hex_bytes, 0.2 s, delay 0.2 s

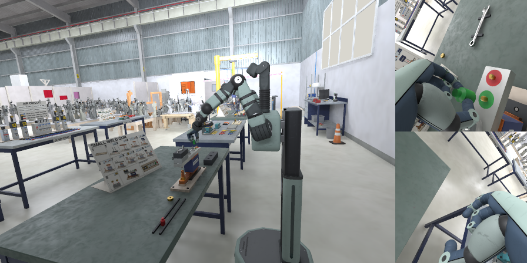R 100 204 1813, 0 100 0, -87 0 49, 26, tips 13 13 91, 13 66 91, 5 37 62, -8 34 55. L -43 325 1282, 0 100 0, 68 0 -73, 7, tips 15 -25 90, 15 -51 91, 5 -37 53, -9 -36 48. Base. Camera 518, -1 19 98, 100 6 0

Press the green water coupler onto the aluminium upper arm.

7FD7FC7FF800800800ADB8008008008008008008008008008008008008037F9805800800800FFF800800800800800800800800800800800800800800800
